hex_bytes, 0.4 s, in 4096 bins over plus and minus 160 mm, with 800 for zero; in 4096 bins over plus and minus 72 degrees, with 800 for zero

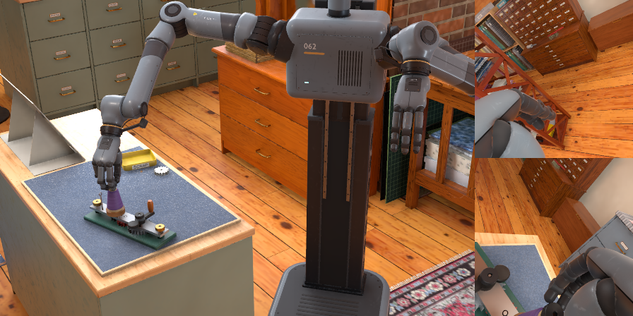R -392 940 1710, 1 100 0, -28 1 -96, 27, tips 16 24 124, 25 67 124, 6 68 124, -13 40 62. L 352 649 1366, 1 100 0, 28 0 96, 96, tips 17 13 122, 29 -106 123, 6 -107 125, -18 -107 121. Base. Camera 1094, -1 45 89, 100 3 0

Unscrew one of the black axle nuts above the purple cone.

8038037F17F87FB951B6A80080080080380C7FF80080080080380181C7F48068078008008000008008008008008008008008008008008008007FF8007FF
